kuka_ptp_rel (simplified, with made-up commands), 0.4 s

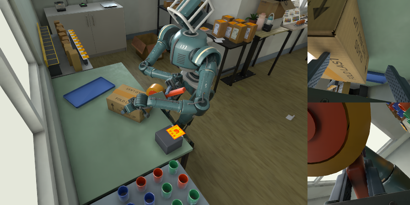R joints 56 -14 -94 101 -35 -70 28, 351 281 239, 75 66 11, -33 51 -80, 22. L joints 64 46 -61 83 102 -70 -49, 547 163 118, 12 -64 -76, 98 21 -2, 92. Torso joints 323. Base. Camera 799 936 880, -36 -66 -66, -89 46 1

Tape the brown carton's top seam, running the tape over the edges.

R: PTP_REL {A1 0.11, A2 0.85, A3 0.21, A4 0.65, A5 0.10, A6 0.27, A7 -0.02}
R: GRIP(0.0)
L: GRIP(91.7)
